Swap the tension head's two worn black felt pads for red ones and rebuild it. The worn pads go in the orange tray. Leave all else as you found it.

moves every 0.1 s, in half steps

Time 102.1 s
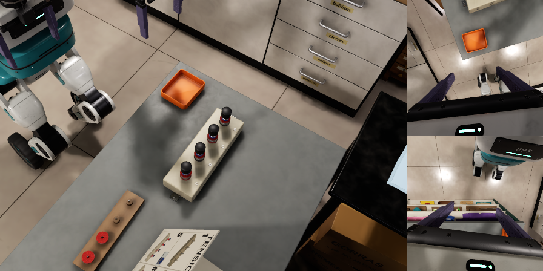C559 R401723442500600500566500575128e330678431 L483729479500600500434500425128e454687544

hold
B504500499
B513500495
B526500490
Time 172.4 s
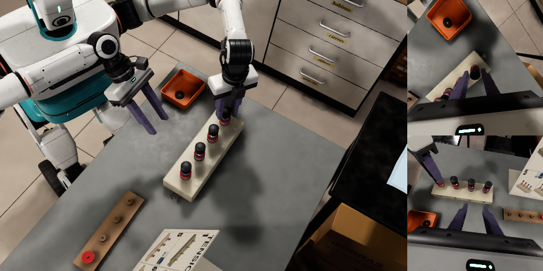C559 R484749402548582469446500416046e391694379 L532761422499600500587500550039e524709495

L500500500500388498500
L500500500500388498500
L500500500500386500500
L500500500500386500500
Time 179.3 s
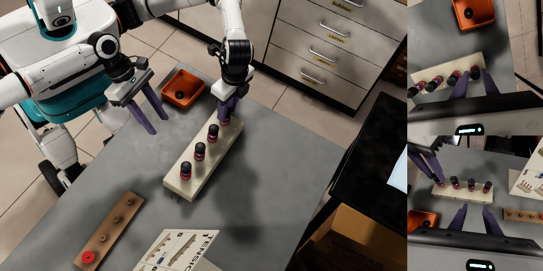C559 R484749402548582469446500416046e391695379 L532762422500600500558500582039e523708496

L500500500500388500500
L500500500500386500500
L500500500500386500500
L500500500500388500500e487480502
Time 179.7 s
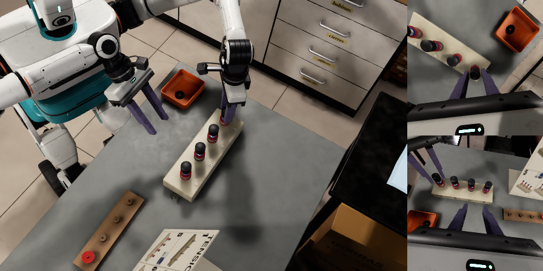C559 R484749402548582469446500416046e391694379 L532762422500600500474500597039e521704496

L500498500500388500500
L500498500500388500500
L500500500500386500500
L500500500500394500484
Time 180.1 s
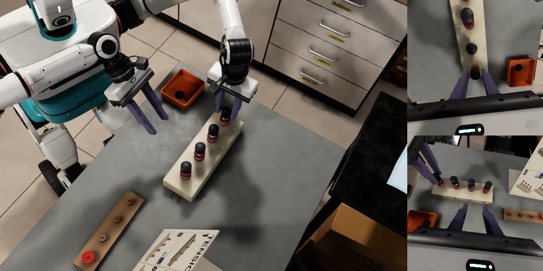C559 R484749402548582469446500416046e391694379 L532762422500600500409500542039e519700496

L500500500500436500500
L500500500500478500500
hold
hold
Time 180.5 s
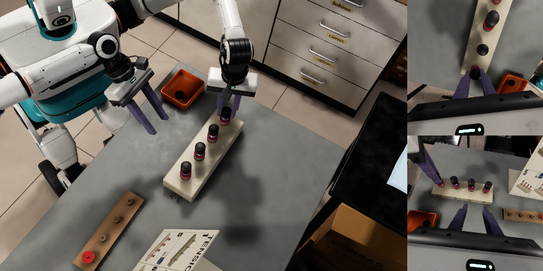C559 R484749402548582469446500416046e391694379 L532762422500600500401500514029e518699496

hold
hold
L500502500500548500490
L500502500500598500500e508512500
L500502500500614500500
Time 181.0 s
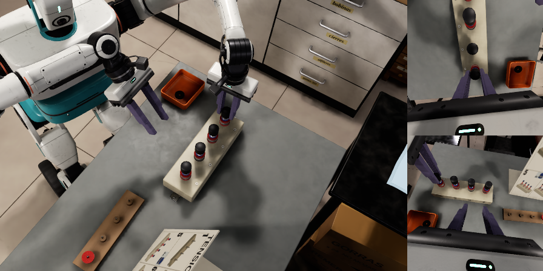C559 R484749402548582469446500416046e391694379 L532762422500600500419500558029e519700496

L500502500500614500500
L500502500500612500500
L500502500500612500500
L500502500500614500500
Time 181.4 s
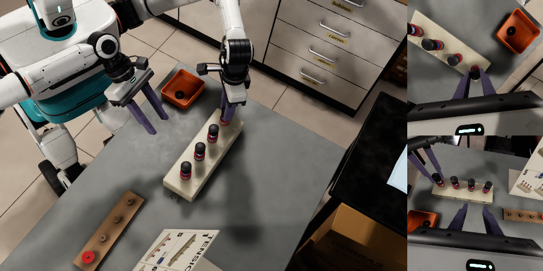C559 R484749402548582469446500416046e391694379 L532762422500600500493500600029e522705496

L500502500500614500500e506512499
L500502500500614500500
L500502500500614500500
L500502500500614500500
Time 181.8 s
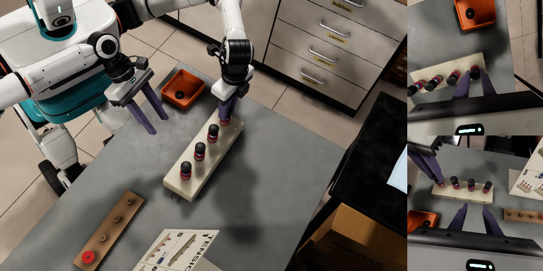C559 R484749402548582469446500416046e390695379 L532762422500600500572500569029e523708495

L500502500500614500500e506512499
L500502500500614500500
L500502500500614500500
L500502500500612500500
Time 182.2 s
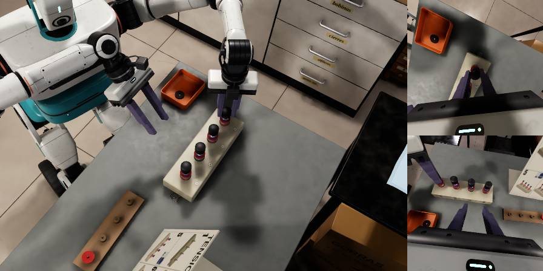C559 R484749402548582469446500416046e390695379 L532762422500600500599500488029e525711495

L500502500500612500500e504510499
L500502500500614500500
L500502500500614500500
L500502500500614500500
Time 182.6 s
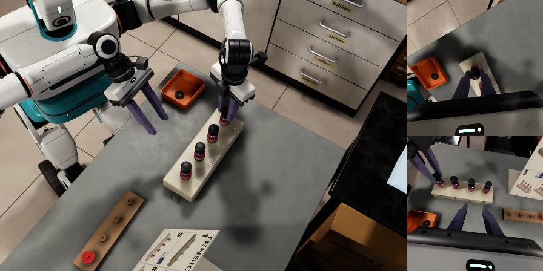C559 R484749402548582469446500416046e390695379 L532762422500600500564500423029e526714494

L500502500500614500500e504508499
L500502500500614500500
L500502500500614500500
L500502500500614500500
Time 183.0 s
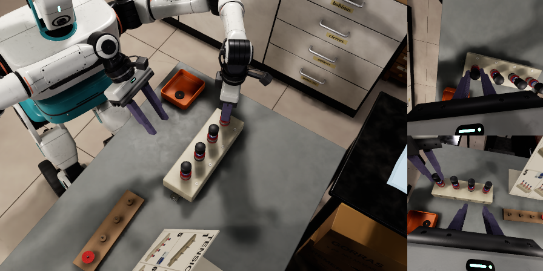C559 R484749402548582469446500416046e391694379 L532762422500600500470500405029e527716494

L500502500500614500500e502508498
L500502500500612500500
L500502500500604500510
L500502500500566500500
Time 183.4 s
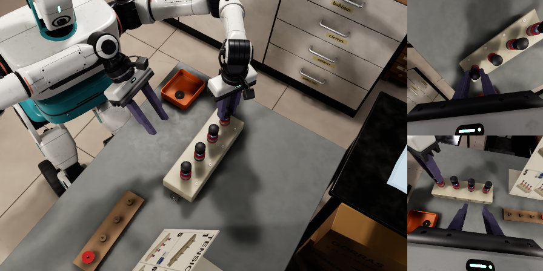C559 R484749402548582469446500416046e391694379 L532762422500600500411500454029e528719493

hold
hold
hold
L500500500500500500500
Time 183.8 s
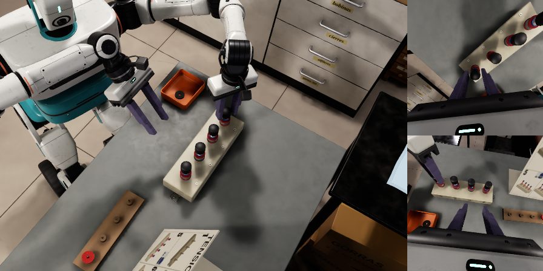C559 R484749402548582469446500416046e391694379 L532762422500600500409500458039e528719493

L500498500500492500500
L500498500500454500500
L500500500500414500500e497490505
L500500500500398500500
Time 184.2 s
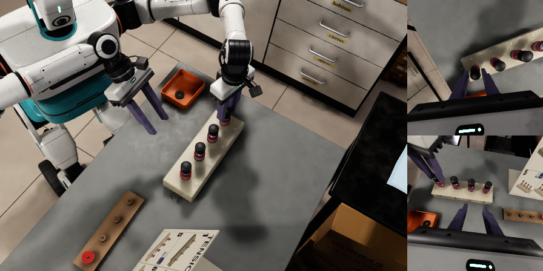C559 R484749402548582469446500416046e391694379 L532762422500600500436500423039e528718494

L500500500500396500500
L500500500500394500500e495488503
L500500500500394500500
L498498500498394500500
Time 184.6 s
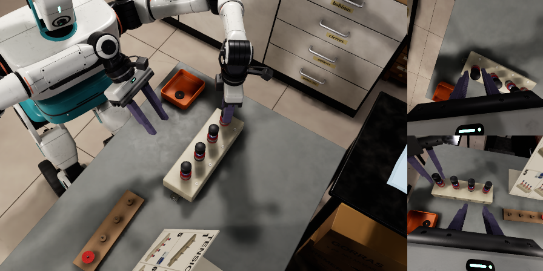C559 R484749402548582469446500416046e391695379 L532762422500600501502501400039e527716494

L500500498498394500500
L500500500500394502500e495488503
L500500500500394502500
L500500500500394500500
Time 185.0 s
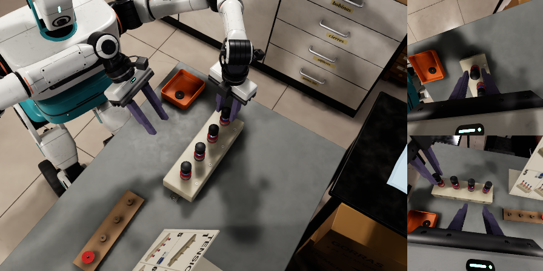C559 R484749402548582469446500416046e391695379 L532762422500600500581500442039e526713495

L500500500500396500500
L500500500500396500500e493484505
L500500500500394500500
L500500500500394500500
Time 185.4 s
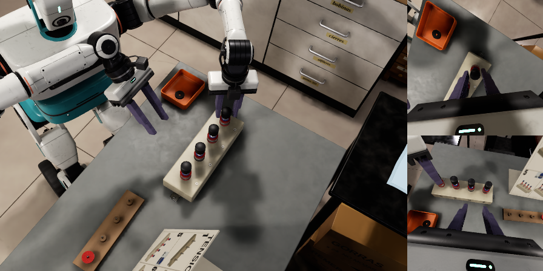C559 R484749402548582469446500416046e391695379 L532762422500600500598500519039e525711495

L500500500500394500500
L500500500500394500500
L500500500500394500500e491482502
L500500500500394500500
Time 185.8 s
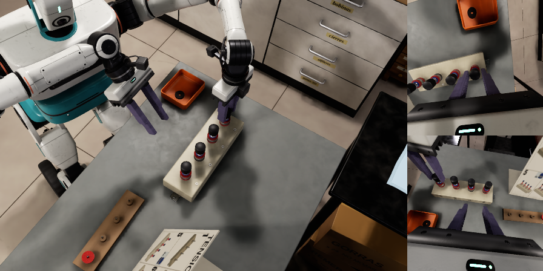C559 R484749402548582469446500416046e391695379 L532762422500600500553500585039e523708496

L500498500500396500500
L500500500500396500500
L500500500500394500500
L500500500500394500500e488480500
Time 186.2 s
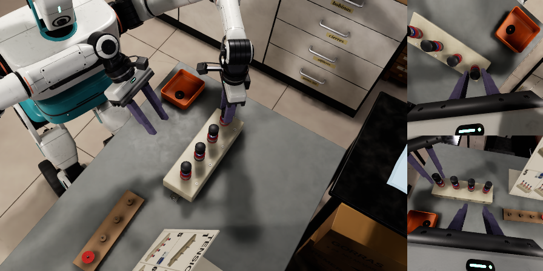C559 R484749402548582469446500416046e391695379 L532762422500600500475500597039e522705496

L500500500500402500484
L500500500500440500500
L500500500500478500500
hold
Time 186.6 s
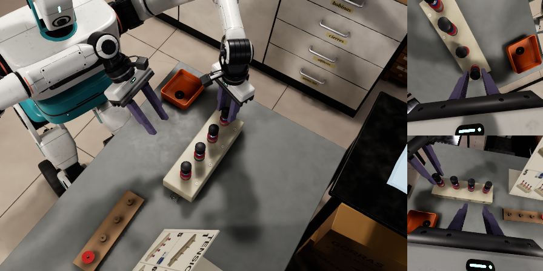C559 R484749402548582469446500416046e391695379 L532762422500600499441501580039e520703496

hold
hold
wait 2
L500500500500546500490
L500500500500592500500
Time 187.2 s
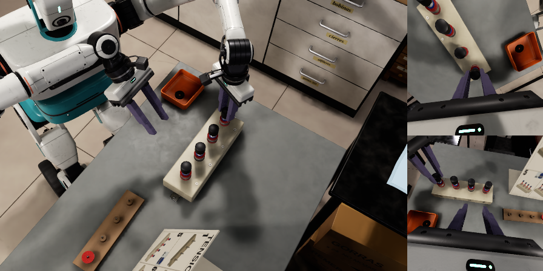C559 R484749402548582469446500416046e390695379 L532762422500600500445500583029e521703496

L500500500500606500500
L500500500500608500500
L500500500500608500500e507510497
L500500500500608500500
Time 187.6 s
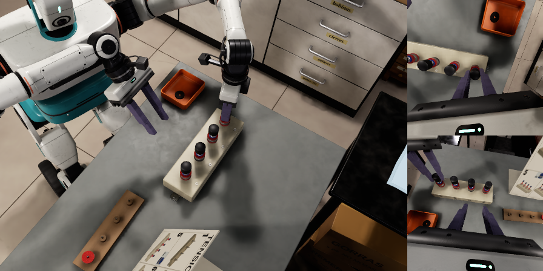C559 R484749402548582469446500416046e391694379 L532762422500600500533500594029e523707496

L500500500500608498500
L500500500500606498500
L500500500500606500500
L500500500500608500500e504508499
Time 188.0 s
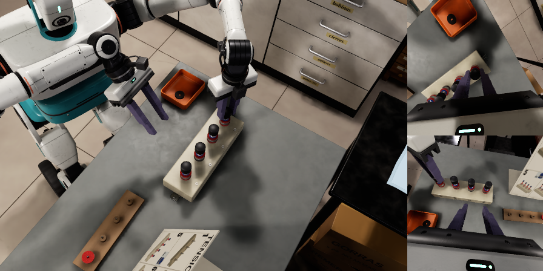C559 R484749402548582469446500416046e391694379 L532762422500600500587500549029e525710495

L500500500500608500500
L500500500500606500500
L500500500500606500500
L500500500500608500500
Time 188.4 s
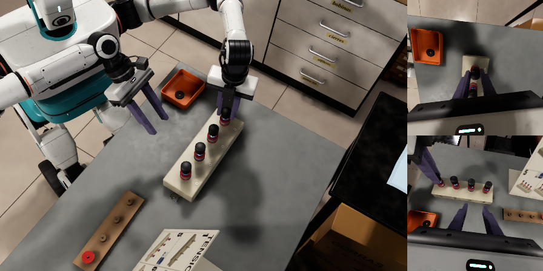C559 R484749402548582469446500416046e391694379 L532762422500600500591500459029e526713495

L500500500500608500500e502506500
L500500500500608500500
L500500500500608500500
L500500500500608500500
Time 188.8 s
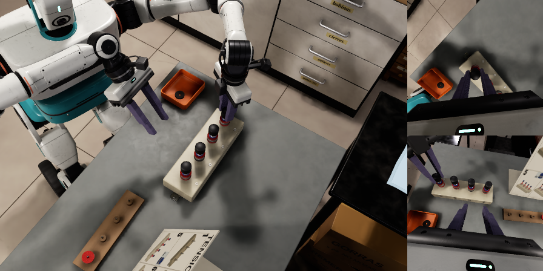C559 R484749402548582469446500416046e391694379 L532762422500600500532500405029e527715494

L500500500500610500500
L500500500500610500500e502506500
L500500500500612500500
L498500500500606500500
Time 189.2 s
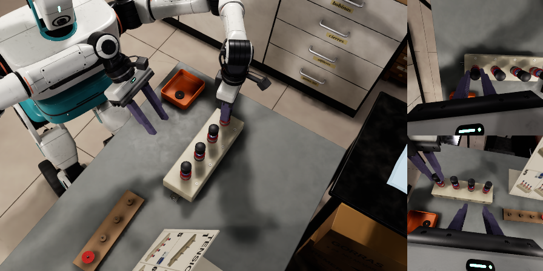C559 R484749402548582469446500416046e391694379 L532762422500600500452500412029e527717494

L500498502500566500500
L500494500500524500500
L500494500500506500500
hold
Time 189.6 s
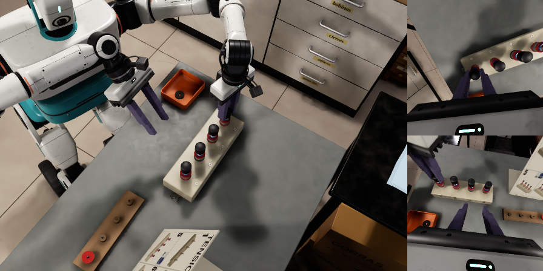C559 R484749402548582469446500416046e391694379 L532762422500600500430500429029e528718493

hold
L500494500500502500517
hold
hold
hold
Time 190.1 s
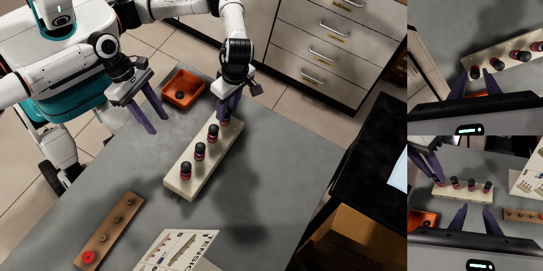C559 R484749402548582469446500416046e391694379 L532761422500600500429500429046e527718493

hold
hold
L500492502500504500500e496488501
L500476500500510500500e489474502
L491462486500514500500e483468484
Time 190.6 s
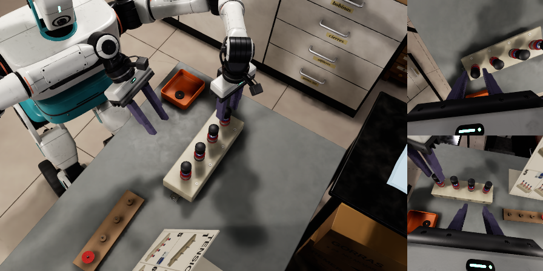C559 R484749402548582469446500416046e391694379 L532759422500600500426500432046e526715493

L475458462500520500500
L460466437500522500500
L449484418500522500500
L444498411500524498500
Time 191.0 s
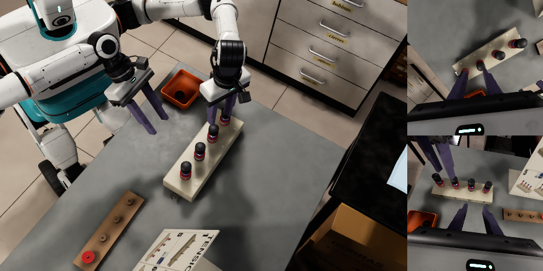C559 R484749402548582469446500416046e391694379 L525752412499600500418500443046e520710480

L444502411498524498500
L452502425498520500500
L466500448498516500500
L482500470498512500500
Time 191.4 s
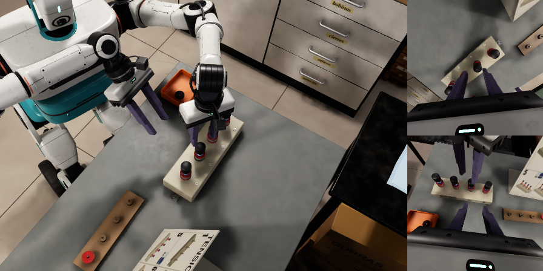C559 R484749402548582469446500416046e391694379 L514752394500600501409500458046e511710464

hold
hold
hold
hold
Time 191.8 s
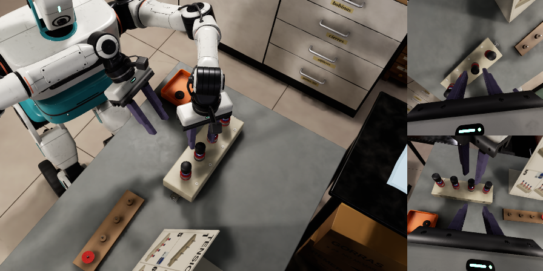C559 R484749402548582469446500416046e391694379 L513752392500600500408500461046e510710463

hold
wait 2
L498508500500506500500
L498520500500512500500
L500532500500516500500
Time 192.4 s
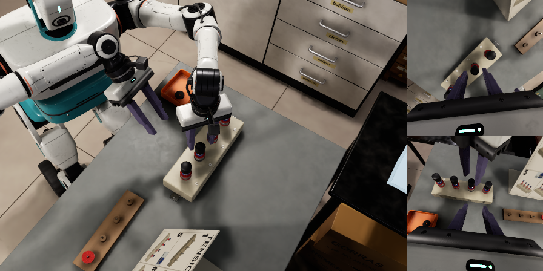C559 R484749402548582469446500416046e391694379 L512754392500600500406500465046e511711463

L502538500500518500500
L500534500500516500500
L498524500500512500477
L500512500500506500500
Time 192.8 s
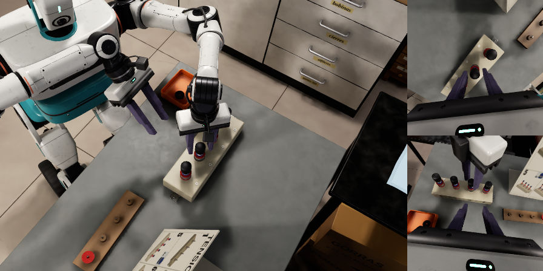C559 R484749402548582469446500416046e391694379 L512761392500600500403500476046e514714464

hold
hold
hold
hold
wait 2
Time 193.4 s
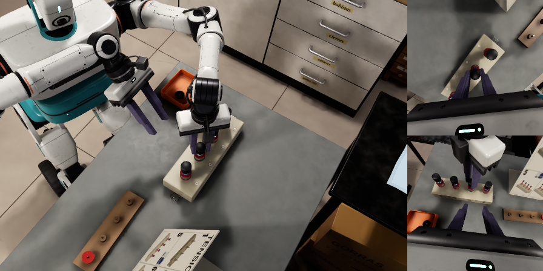C559 R484749402548582469446500416046e391694379 L513762392500600500403500477029e514715464

L500500500500452500490e496490501
L500500500500404500500
L500500500500388500500
L498500500500386502500
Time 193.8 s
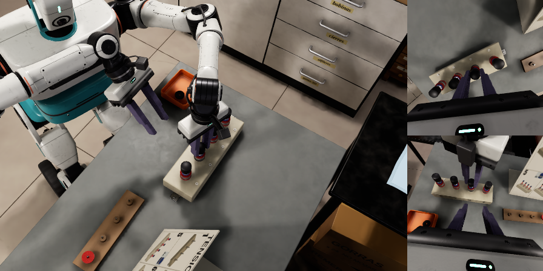C559 R484749402548582469446500416046e391695379 L513762392500600500431500428029e513713465

L498500500500386502500
L498500500500388500500e493484503
L498500500500388500500
L498500498500388500500
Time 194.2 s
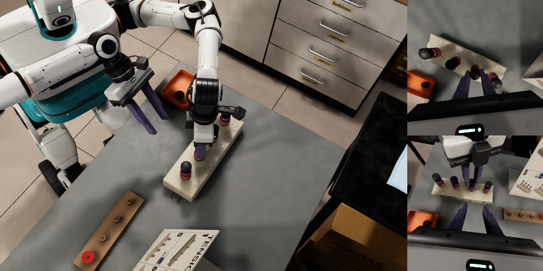C559 R484749402548582469446500416046e391694379 L513762392500600500511500401029e512710465

L498500498500386500500
L500500498498386500500
L500500498498388500500e493484505
L498500498500388500500
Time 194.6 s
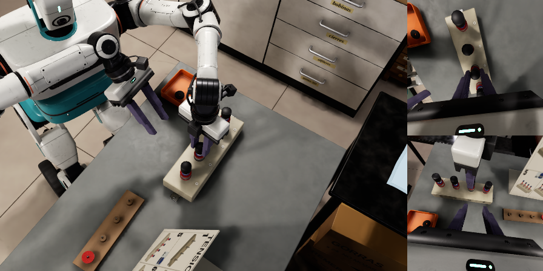C559 R484749402548582469446500416046e391694379 L513762392500600500583500445029e510708465

L498500498498388500500
L498500498498388500500
L500500498500386500500
L500500498500386500500e487482502
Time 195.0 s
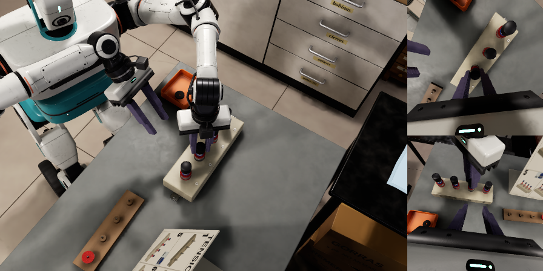C559 R484749402548582469446500416046e391694379 L513762392500600500596500529029e509705466

L500500498500388500500
L500500498500388500500
L500500498500388500500
L500500498500386500500
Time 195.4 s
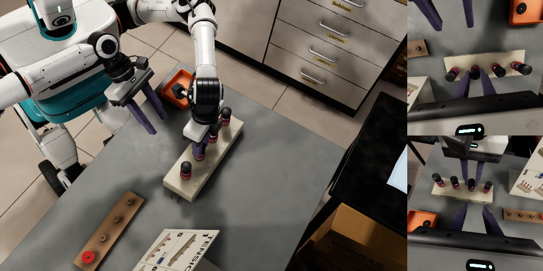C559 R484749402548582469446500416046e391694379 L513762392500600500550500587029e506702466

L500500498500386500500
L500500498500388500500e482482498
L500500498500388500500e488490498
L500500498500388500500
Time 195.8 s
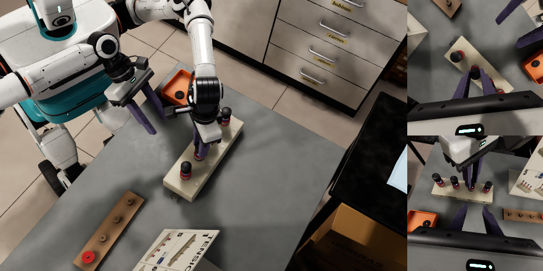C559 R484749402548582469446500416046e391695379 L513762392500600500455500589029e504699466

L500500500500388500500e501500496
L500500500500394500510
L500500500500434500509
hold
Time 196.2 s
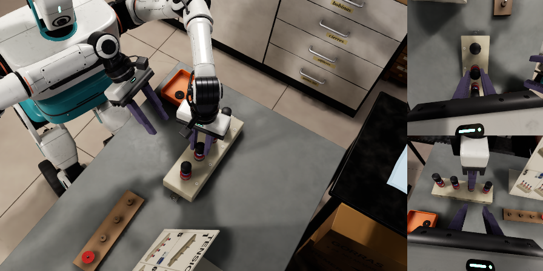C559 R484749402548582469446500416046e391695379 L513762392500600500408500538029e503698467

hold
hold
hold
hold
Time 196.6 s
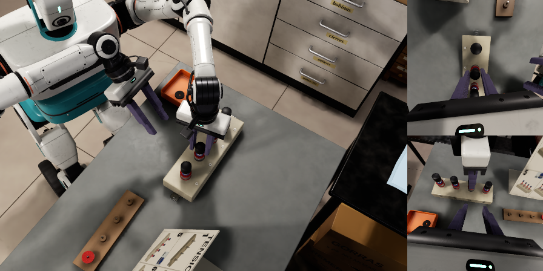C559 R484749402548582469446500416046e391695379 L513762392500600500407500537038e503698467

L500500500
L500500500500508500500
L500500500500548500500
L500500500500590500500
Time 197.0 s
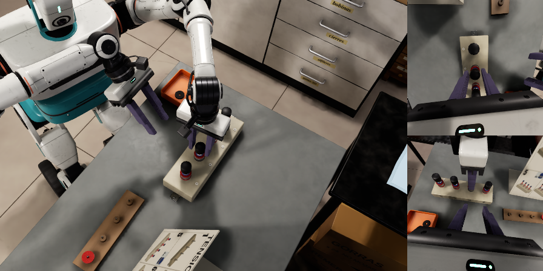C559 R484749402548582469446500416046e390695379 L512762392500600500415500552038e504699467

L500500500500608500500
L500500500500612500500
L500500500500614500500
L500500500500614500500
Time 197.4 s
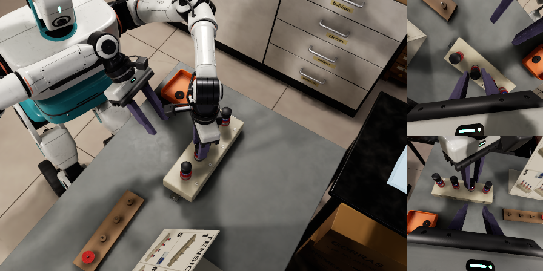C559 R484749402548582469446500416046e390695379 L512761392500600500472500596038e507703466

L500500500500614500500
L500500500500612500500
L500500498500612500500
L500500500500614500500e504508499
